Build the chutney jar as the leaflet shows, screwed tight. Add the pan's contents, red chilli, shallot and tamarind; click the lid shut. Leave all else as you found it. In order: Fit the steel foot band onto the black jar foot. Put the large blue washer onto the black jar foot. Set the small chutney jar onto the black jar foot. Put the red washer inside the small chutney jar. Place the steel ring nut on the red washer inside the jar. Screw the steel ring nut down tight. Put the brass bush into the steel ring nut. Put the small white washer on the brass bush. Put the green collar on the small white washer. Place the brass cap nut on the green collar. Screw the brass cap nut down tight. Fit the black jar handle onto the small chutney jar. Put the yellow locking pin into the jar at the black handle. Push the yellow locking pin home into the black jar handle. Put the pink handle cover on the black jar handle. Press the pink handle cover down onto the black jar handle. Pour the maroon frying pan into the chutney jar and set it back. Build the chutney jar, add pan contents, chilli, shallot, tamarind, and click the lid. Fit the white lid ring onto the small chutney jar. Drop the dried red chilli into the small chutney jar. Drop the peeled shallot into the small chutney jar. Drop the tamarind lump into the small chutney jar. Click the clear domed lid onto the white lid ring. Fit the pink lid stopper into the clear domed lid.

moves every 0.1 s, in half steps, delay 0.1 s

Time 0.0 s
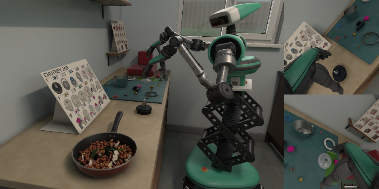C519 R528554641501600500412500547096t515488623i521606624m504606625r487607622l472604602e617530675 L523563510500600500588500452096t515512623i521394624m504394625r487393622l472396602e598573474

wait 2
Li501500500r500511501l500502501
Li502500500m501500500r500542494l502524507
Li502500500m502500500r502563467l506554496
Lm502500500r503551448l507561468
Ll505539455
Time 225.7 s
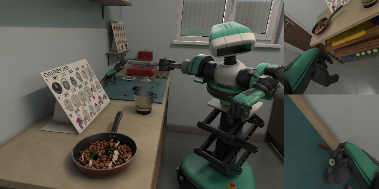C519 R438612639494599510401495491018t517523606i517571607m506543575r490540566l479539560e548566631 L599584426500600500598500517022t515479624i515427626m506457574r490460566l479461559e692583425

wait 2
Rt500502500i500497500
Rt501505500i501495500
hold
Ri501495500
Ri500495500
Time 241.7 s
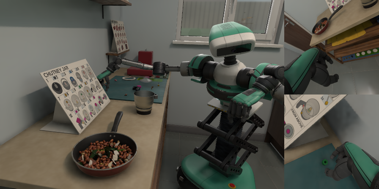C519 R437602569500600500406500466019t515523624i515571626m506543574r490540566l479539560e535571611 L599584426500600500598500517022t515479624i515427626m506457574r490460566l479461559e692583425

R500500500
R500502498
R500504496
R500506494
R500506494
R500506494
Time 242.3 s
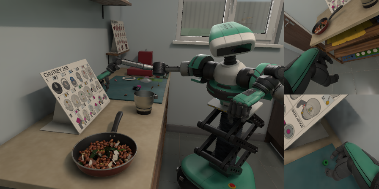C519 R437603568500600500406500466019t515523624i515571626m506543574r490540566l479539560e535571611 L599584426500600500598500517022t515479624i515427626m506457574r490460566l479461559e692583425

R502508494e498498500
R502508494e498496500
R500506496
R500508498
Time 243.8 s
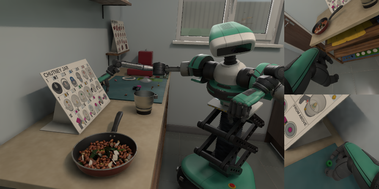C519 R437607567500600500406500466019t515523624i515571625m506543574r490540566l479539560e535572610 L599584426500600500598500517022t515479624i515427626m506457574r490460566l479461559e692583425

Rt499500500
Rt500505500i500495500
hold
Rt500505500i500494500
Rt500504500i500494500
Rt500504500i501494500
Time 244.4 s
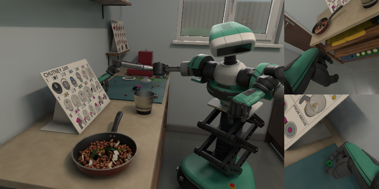C519 R436607567500600500406500466012t515528624i515566626m506543574r490540566l479539560e535572610 L599584426500600500598500517022t515479624i515427626m506457574r490460566l479461559e692583425

R502500502t500504500i501493500
Rt500504500i501493500
Rt500501500i500497499
Rt500505498i501493497m500500499r500500499l500500499
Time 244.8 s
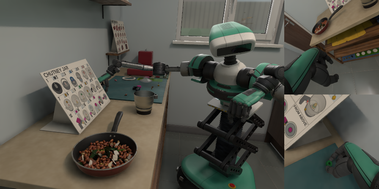C519 R437607567500600500406500466006t515531625i516562627m506543574r490540566l479539560e535572611 L599584426500600500598500517022t515479624i515427626m506457574r490460566l479461559e692583425

Rt500509497i501490496m500500497r500500497l500500497
Rt501510497i501491497l501500497
Ri501492498m500500497r500500497
Rt501509498m500500497r500500497l501501497
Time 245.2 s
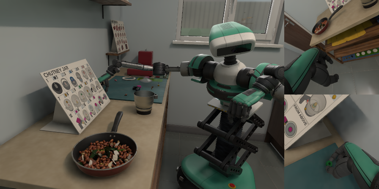C519 R437607567500600500406500466005t515531624i516560625m506543572r490540564l479539557e535572611 L599584426500600500598500517022t515479624i515427626m506457574r490460566l479461559e692583425

Rm500500497
Rm500500497r500500497l500500498
R500490500m500500497r500500497l500500498
R500474500
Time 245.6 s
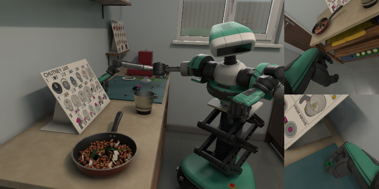C519 R437607567500600500406500466006t515531624i516560626m507544568r490540560l479540554e535572611 L599584426500600500598500517022t515479624i515427626m506457574r490460566l479461559e692583425

R500446500500498500500m500500497r500501497l500501498
R502418500502496500500
R502396500502494500500m500500497
R502386500500494500500m500501498r499501499l500501499
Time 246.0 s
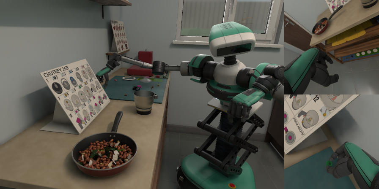C519 R437594567500600500407500464006t515531624i516560626m507544565r490541557l479540552e534569609 L599584426500600500598500517022t515479624i515427626m506457574r490460566l479461559e692583425

R504382498500494500500
R509382493500494500500
R526392478500494500500m500501499r500502499
R549412456502494500500e499468492
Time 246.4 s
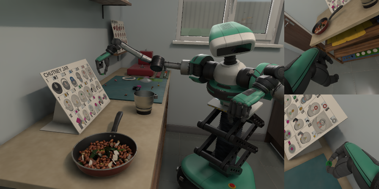C519 R438569566500600500408500460006t515531624i516560626m507545563r490542557l478541551e531560601 L599584426500600500598500517022t515479624i515427626m506457574r490460566l479461559e692583425

R567442436502494500500
R580472425500494500500
R586492421500494498500
R588500419500494498500
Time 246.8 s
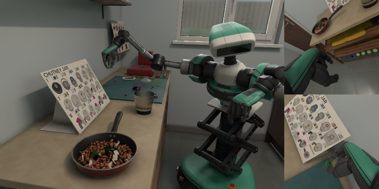C519 R453558552499600500410499456006t515531624i516560626m507546563r490543556l478541551e531557602 L599584426500600500598500517022t515479624i515427626m506457574r490460566l479461559e692583425

R590502416500494498500
R590504416500494498500e500506498
R590504416500492498500
R590502416500492498500
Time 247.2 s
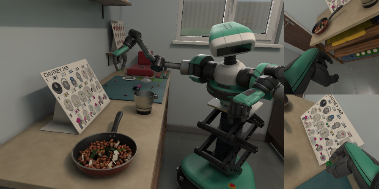C519 R471558535499600500412499452006t515531624i516560626m507546563r490543556l478541551e531560603 L599584426500600500598500517022t515479624i515427626m506457574r490460566l479461559e692583425

R588502417500494498500
R586502419500494498500
R588502419500494498500e488496457
R588502419500494498500e490494453
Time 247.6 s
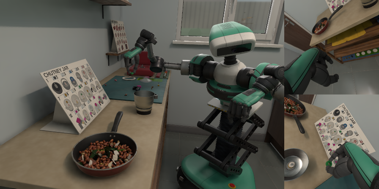C519 R490559517500600500415500448006t515531624i516560626m507546563r490543556l478541551e530561597 L599584426500600500598500517022t515479624i515427626m506457574r490460566l479461559e692583425

R578522427500494498500e493504460
R562556445500492498500
R537588467
R515594487500496500500
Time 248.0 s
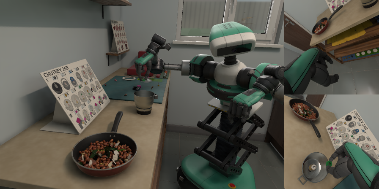C519 R506567503500600501417501444006t515531624i516560626m507546563r490543556l478541551e528562590 L599584426500600500598500517022t515479624i515427626m506457574r490460566l479461559e692583425

R502584498500496500500
R500566500
R502540500
R500518502
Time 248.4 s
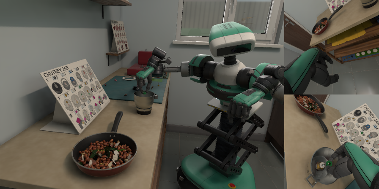C519 R506583502500600501418501442006t515531624i516560626m507546563r490543556l478541551e529570594 L599584426500600500598500517022t515479624i515427626m506457574r490460566l479461559e692583425

hold
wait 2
R500500498
R500504498498500498500
R500506498
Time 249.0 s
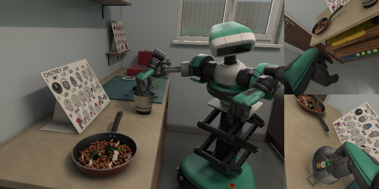C519 R506584502500600500418500442006t515531624i516560626m507546563r490543556l478541551e530571595 L599584426500600500598500517022t515479624i515427626m506457574r490460566l479461559e692583425

R500508498
R500508498
R502508498
R502508498498500498500
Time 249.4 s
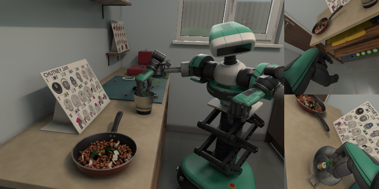C519 R506586502501600500418501442006t515531624i516560626m507546563r490543556l478541551e530572595 L599584426500600500598500517022t515479624i515427626m506457574r490460566l479461559e692583425

R500510498
R500510500
R500510500
R500510500
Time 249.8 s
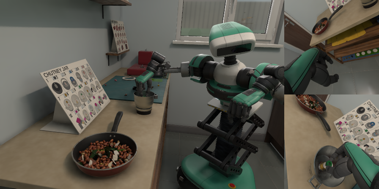C519 R506588501502600499418501442006t515531624i516560626m507546563r490543556l478541551e530573595 L599584426500600500598500517022t515479624i515427626m506457574r490460566l479461559e692583425

R500510500
R500508502
R500508502t502510498i501493498
R500508500
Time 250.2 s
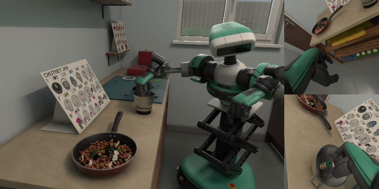C519 R506591501502600499418501442006t515531624i516560626m507546563r490543556l478541551e530573596 L599584426500600500598500517022t515479624i515427626m506457574r490460566l479461559e692583425

R500506500
R500506500
R500504500
R500504500
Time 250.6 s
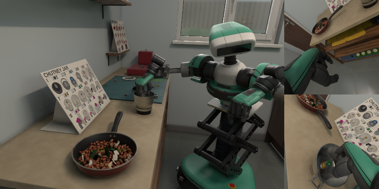C519 R506592501502600499418501442006t516531625i515560626m507546563r490543556l478541551e530574596 L599584426500600500598500517022t515479624i515427626m506457574r490460566l479461559e692583425

R500504500
R500504498
hold
R500500500
hold
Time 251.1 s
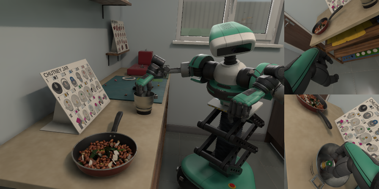C519 R506592502502600499418501442006t516531625i515560626m507546563r490543556l478541551e530574597 L599584426500600500598500517022t515479624i515427626m506457574r490460566l479461559e692583425

Rt500509497
hold
hold
hold
Rt501506498i501495498
